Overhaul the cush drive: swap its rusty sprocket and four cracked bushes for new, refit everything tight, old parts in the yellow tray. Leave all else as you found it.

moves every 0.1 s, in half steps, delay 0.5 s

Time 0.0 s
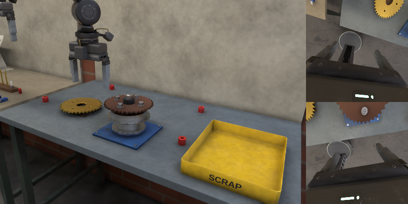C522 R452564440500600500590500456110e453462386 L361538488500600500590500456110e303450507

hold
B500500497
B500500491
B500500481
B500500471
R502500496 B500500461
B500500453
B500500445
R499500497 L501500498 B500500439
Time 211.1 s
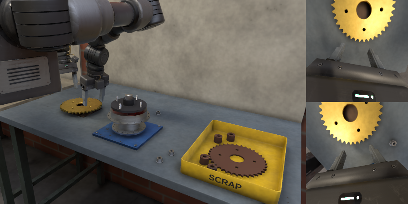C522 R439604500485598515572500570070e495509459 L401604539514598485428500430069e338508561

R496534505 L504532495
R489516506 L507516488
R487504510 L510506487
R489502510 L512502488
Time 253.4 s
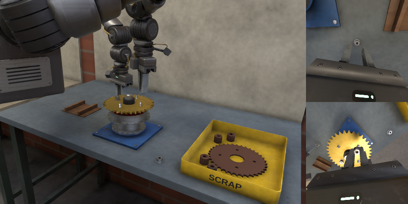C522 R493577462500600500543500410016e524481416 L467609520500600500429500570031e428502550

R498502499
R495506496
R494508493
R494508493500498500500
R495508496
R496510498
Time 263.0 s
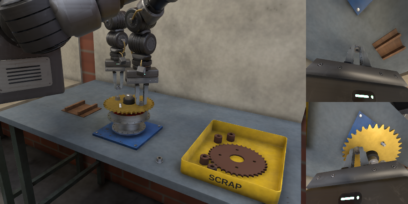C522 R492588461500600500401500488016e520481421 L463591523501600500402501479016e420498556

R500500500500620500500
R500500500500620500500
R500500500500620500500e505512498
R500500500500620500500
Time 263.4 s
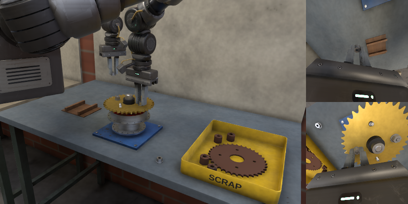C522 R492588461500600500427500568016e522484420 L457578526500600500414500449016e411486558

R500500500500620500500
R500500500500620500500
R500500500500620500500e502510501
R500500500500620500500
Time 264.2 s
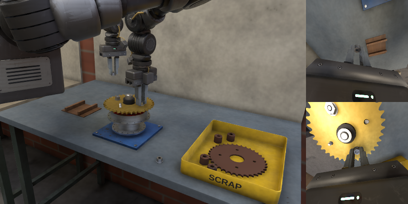C522 R492588461500600500579500561016e525490418 L458578526500600500414500450016e411486558

L498498499
hold
R500500500500492500500
R498500499500452500500
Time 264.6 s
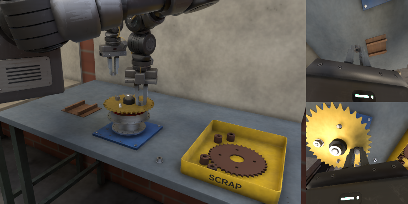C522 R492588461500600500598500480016e526493418 L458578526500600499414500450016e411486558

R498500499500408500500
R500500500500384500500e495484502 L500500500
R500500500500380500500
R500500500500378500500
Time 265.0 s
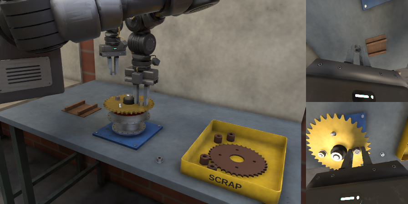C522 R492588461500600500592500460026e526493418 L457578526500600500414500450016e411486558

R498500499500380500500e490484507
R500498500500380500500
R500498500500380500500
R500500500500380500500
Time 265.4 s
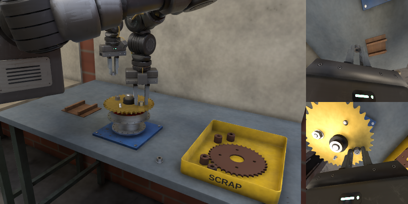C522 R492588461500600500597500524026e526492418 L457578526500600500414500450016e411486558

R500500500500378500500e491484505
R501500498500378500500
R500498500500380500500
R498500499500380500500e491484505
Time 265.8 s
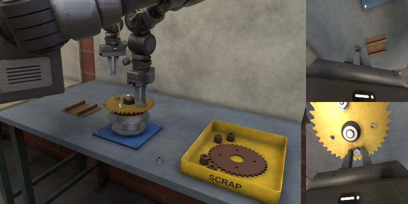C522 R492588461500600500544500590026e525489419 L457578526500600500414500450016e411486558

R500500500500378500500
R500500500500380500500
R500500500500380500500e494488504
R501500498500380500500
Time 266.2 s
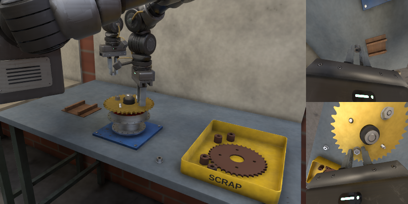C522 R492588461500600500459500591026e523486420 L457578526500600500414500450016e411486558

R500498500500380500500e489482506
R500498500500378500500
R500500500500380500500
R500500500499380502500e491486505
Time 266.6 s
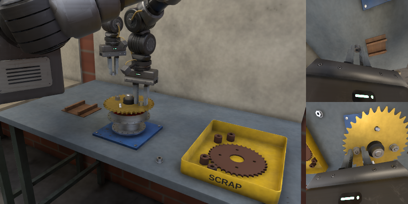C522 R491588461500600500404500527026e522483421 L457578526500600500414500450016e411486558

R500500500499378502500
R500498500500380500500
R498500499500388500474e489486504
R500500500500428500500
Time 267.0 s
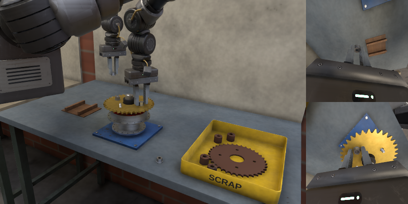C522 R492588461500600500417500444026e520480422 L457578526500600500414500450016e411486558

R500500500500472500500
hold
hold
hold
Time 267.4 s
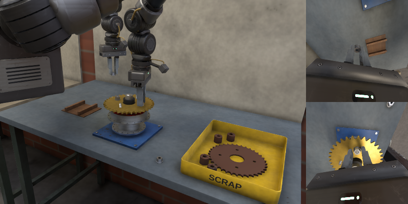C522 R492588461500600500489500401026e518477423 L457578526500600500414500450016e411486558

R500500500500548500500
R500500500500598500500
R500500500500620500500e511512494
R500500500500620500500
R500500500500620500500
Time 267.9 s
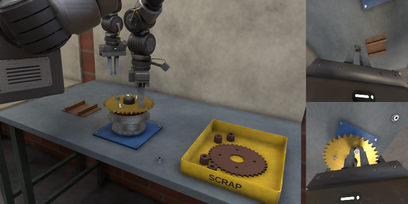C522 R492588461500600500511500401016e517476424 L457578526500600500414500450016e411486558

R500500500500622500500e510512493
R500500500500622500500
R500500500500620500500
R498500499500622500500e509512495
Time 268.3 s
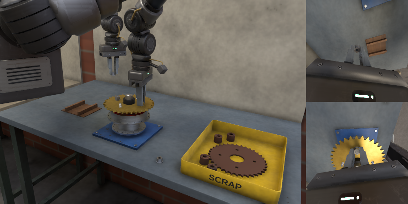C522 R492588461500600500457500410016e518478423 L457578526500600499414500450016e411486558

R498500499500620500500
R498500499500622500500
R498500499500622500500
R498500499500622500500e505510498
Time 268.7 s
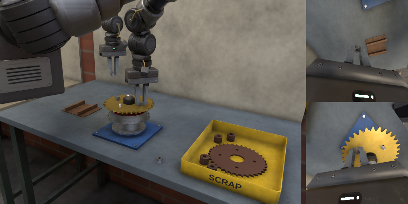C522 R492588461500600500403500474016e520481422 L457578526500600500414500450016e411486558

R500500500500620500500
R500500500500620500500
R500500500498620499500
R500500500498622499500e505512498
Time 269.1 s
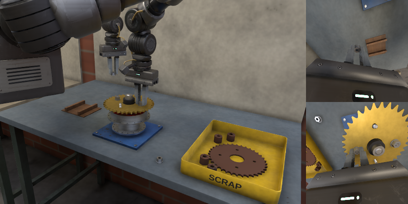C522 R492588461500600500418500557016e522484420 L457578526500600500414500450016e411486558

R500500500500622500500
R498500499500620500500
R499500502500620500500e502508501
R499500502500620500500
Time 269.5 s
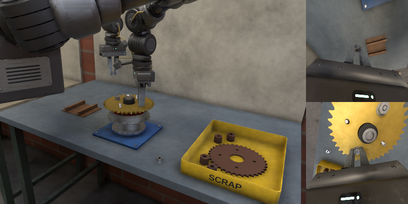C522 R492589461500600500491500600016e524487419 L457578526500600500414500450016e411486558

R499500502500620500500
R498500499500622500500
R500500500500614500510e503512499
R500500500500574500500
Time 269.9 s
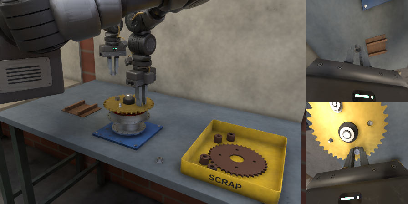C522 R492589461500600500571500570016e525490418 L457578526500600500414500450016e411486558

hold
hold
R500500500500492500500
R498500499500454500500
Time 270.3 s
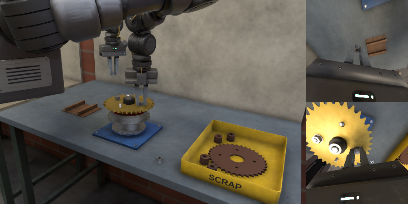C522 R492589461500600500600500491016e526493418 L457578526500600500414500450016e411486558

R498500499500412500500
R500500500500390500500e494484504
R500498500500384500500
R500498500500384500500
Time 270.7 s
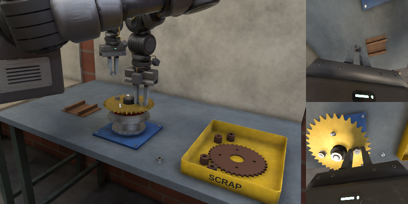C522 R492589461500600500592500460026e526494418 L457578526500600500414500450016e411486558

R500500500500384500500
R500500500500384500500e490484507
R500500500500384500500
R500498500500384500500
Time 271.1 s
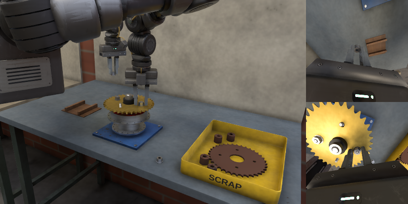C522 R492589461500600500599500511026e526492418 L457578526500600500414500450016e411486558

R501500498500384500500
R501500498500384500500e491484505
R500500500500384500500
R500498500502382501500
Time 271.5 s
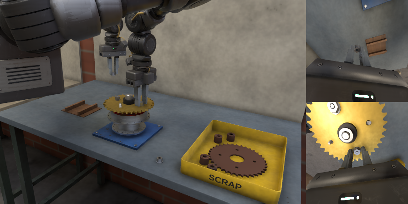C522 R492589461500600500558500581026e525490419 L457578526500600500414500450016e411486558

R498500499502382501500e492486503
R498500499500384500500
R500498500500386500500
R500498500500384500500
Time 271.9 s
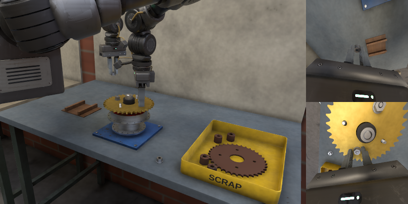C522 R492589461500600500479500598026e524487420 L457578526500600500414500450016e411486558

R501500498500384500500e491484505
R500500500500384500500
R500500500500392500474
R500500500500430500500
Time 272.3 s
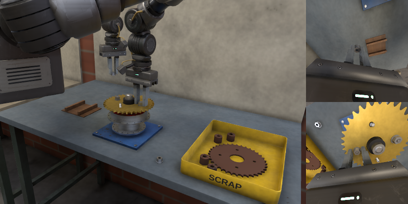C522 R491589461500600500413500549026e522484421 L457578526500600500414500450016e411486558

hold
R500500500500496500500
R500500500500508500500
R500500500500542500500e501498498
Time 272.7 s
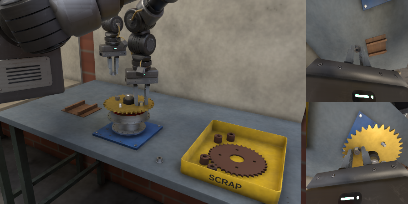C522 R492589461500600500405500468026e520481422 L457578526500600500414500450016e411486558

R500500500500582500500
R500500500500602500500
R500500500500606500500
R500500500500604500500e509510495
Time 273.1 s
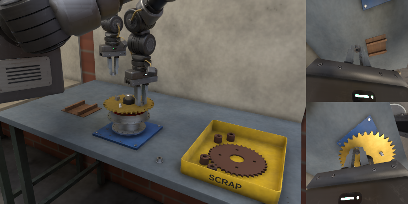C522 R492589461500600500419500441016e520480422 L457578526500600499414500450016e411486558

R500500500500606500500
R500500500500606500500
R500500500500608500500e506512496
R500500500500606500500
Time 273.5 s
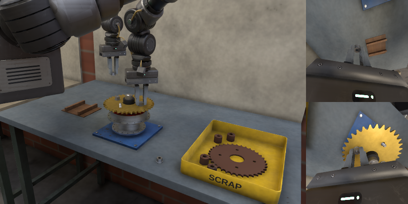C522 R492589461500600500401500486016e521481422 L457578526500600499414500450016e411486558

R500500500500606500500
R500500500500606500500
R498500499500604500500e503508499
R498500499500606500500
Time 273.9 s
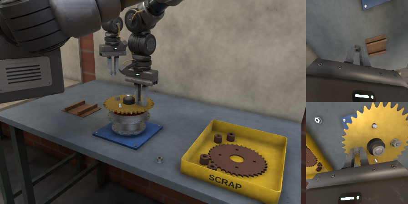C522 R492589461500600500419500558016e522484421 L457578526500600500414500450016e411486558

R498500499500602500500
R500500500500584500500
R500500500500562500500
R500500500500550500500
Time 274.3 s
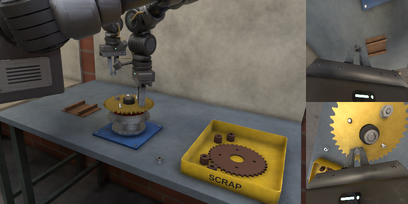C522 R492589461499600500481500598016e524487419 L457578526500600500414500450016e411486558

R500500500500550500500e500500500
R500500500498550499500
R500500500498546499500
R499500502500530500500
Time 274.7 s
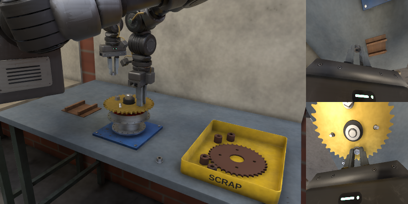C522 R492589461500600500549500587016e525489419 L457578526500600500414500450016e411486558

hold
hold
hold
R499500502500502500512
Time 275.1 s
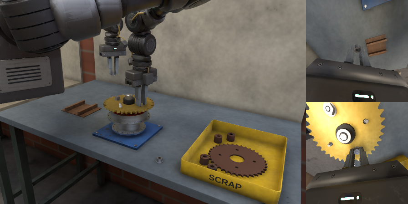C522 R492589461500600500577500564016e525490419 L457578526500600500414500450016e411486558

hold
hold
R500500500
hold
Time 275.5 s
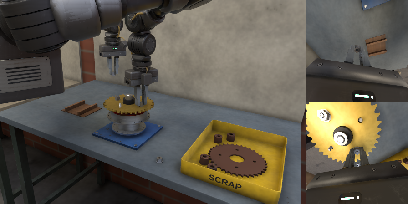C522 R492589461500600500584500554016e525491419 L457578526500600500414500450016e411486558

hold
R501468498500490500500 L531498455500472500500
R502438495500474500500 L561496411500444500500
R515434467500444500500 L576496387502432501500e608494423
R527452433500416500500 L578496383502430501500e602482412
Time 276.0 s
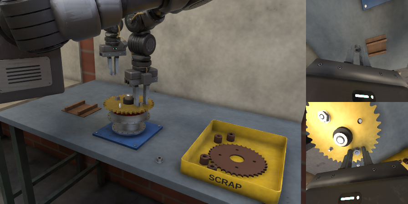C522 R492589461500600500584500554028e525491419 L457578526500600499414500450016e411486558

R539472406502402501500 L577496385500430500500e592488410
R544490390500398500500 L574496391499430497500
R545506389498398499500e537500387 L564496404499438497500
R542516399498398499500e528508397 L552498422500450500500
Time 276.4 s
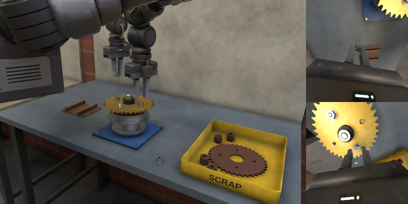C522 R492581460500600500577500564028e525486417 L465578515500600499429499429016e419486553

R534532412497400501500 L537498446500464500500
R529552425500400500500 L525498463500476500500
R522580444500400500500 L513498480501486498500
R517600462500404500500e520584478 L507500490
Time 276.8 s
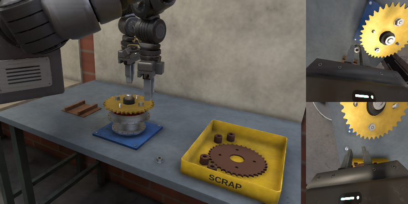C522 R500576440500600501517499598028e530479399 L480577491500600500472500404016e439485534

R509602480498418499500 L503500497498498499500
R503588493501436498500
R497564501501456498500
R498542499501470498500
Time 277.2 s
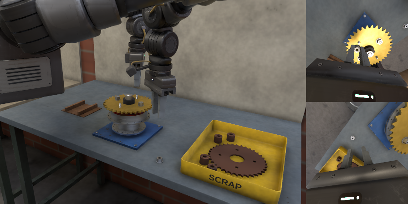C522 R507584423500600501448499585028e536485379 L487577480499600500495500400016e448487522

R500524500500482500500
R500512500
R499504502500498500500
hold
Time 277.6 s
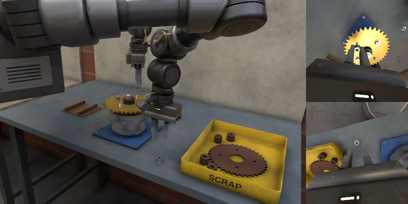C522 R508604419500600500411500546028e539502377 L488577480500600500497500400016e449487521

hold
hold
hold
hold
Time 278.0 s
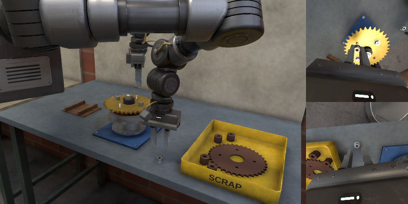C522 R508609419500600500407500536028e540507378 L488577479500600500497500400016e448487521

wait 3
L498502499
L496506498
L496508498
L496510498
L496510498
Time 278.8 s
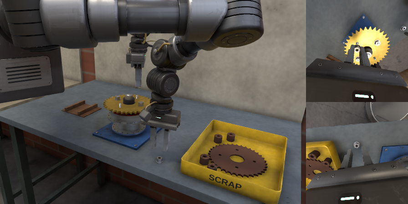C522 R508609419500600500407500536028e540508378 L488577480500600500497500400016e448487521

L497510501
L497510501
L500510500
L500510500
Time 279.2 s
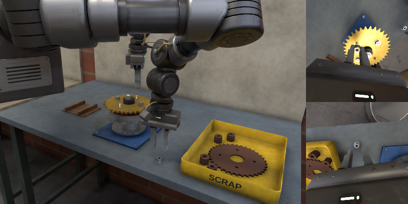C522 R508609419500600500407500536028e540508378 L488578479500600500497500400016e449488522

L500510500
L498512499
L500512500
L500510500
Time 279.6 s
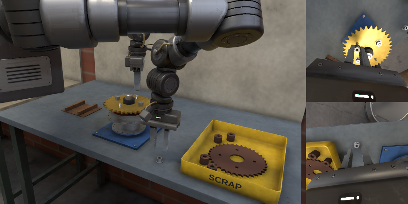C522 R508609419500600500407500536028e540508378 L487580479500600500497500400016e449489522

L500510500
L498510499
L498510499
L500510500
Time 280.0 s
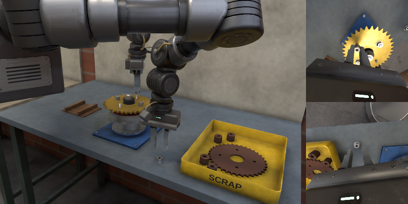C522 R508609419500600500407500536028e540508378 L487583479500600500497500400016e449491522

L500510500
L500510500
L500510500
L500508500
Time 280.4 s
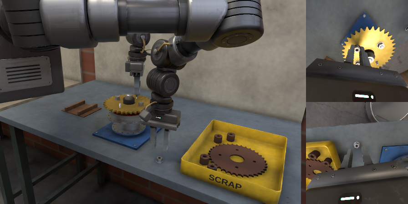C522 R508609419500600500407500536028e540508378 L487585479500600500497500400016e450493522

L500504500
hold
hold
R502522501 L500502500500546500500e501488492
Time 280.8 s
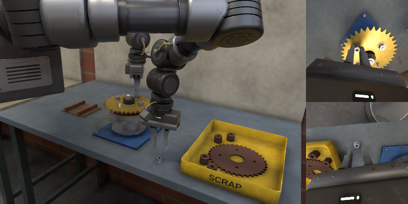C522 R508609419500600500407500536028e540508378 L487587479500600500497500400016e450494522

R502542501 L500502500500594500500
R503548499 L500502500500618500500
R502538501 L500502500500620500500e500472485
R500528500 L500502500500620500500
R500518500502500501472 L498504499500618500500
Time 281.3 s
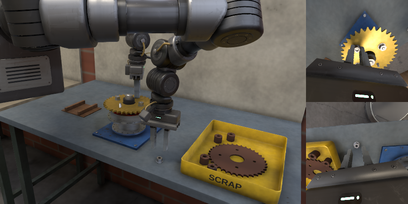C522 R508609419500600500407500536028e540508378 L487588479500600500497500400016e450495522

L500502500500618500500e501474483
L500502500500618500500
L500502500500618500500
L500502500500620500500e501474478
